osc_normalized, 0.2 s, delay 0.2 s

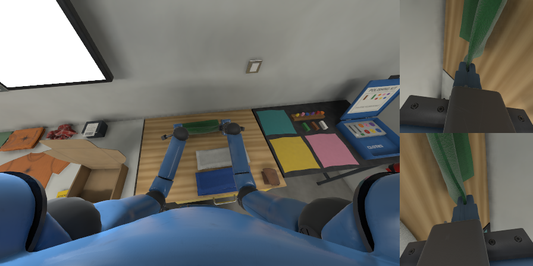R 648 -150 942, 68 9 -73, 72 10 68, 3. L 605 150 947, 62 25 -74, -74 -12 -67, 4. Base. Head 0 56. Camera 101 0 1662, 56 0 -83, 0 -100 0

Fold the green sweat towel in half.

[0.000, 0.000, 0.000, 0.000, 0.000, 0.000, 0.99, -0.002, 0.000, -0.002, 0.000, 0.000, 0.000, 0.98, 0.000, 0.000, 0.000, 0.000, 0.000]
